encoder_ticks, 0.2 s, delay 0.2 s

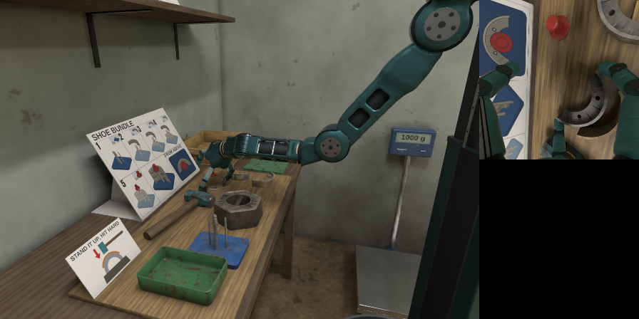R joints 23 28 60 -55 -25 -122, 633 -309 53, 40 -39 -83, -60 57 -56, 121, tips 0 -69 153, 60 35 153, -60 34 152. Torso joints 697. Base. Camera 483 731 501, 3 -94 -35, -100 -3 -2
2310,2372,2726,1423,1767,659,121,0,-69,153,60,35,153,-60,34,152,697,0,0,2048

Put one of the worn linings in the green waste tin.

2307,2350,2830,1541,1711,526,121,0,-69,153,60,35,153,-59,34,153,697,0,0,2048
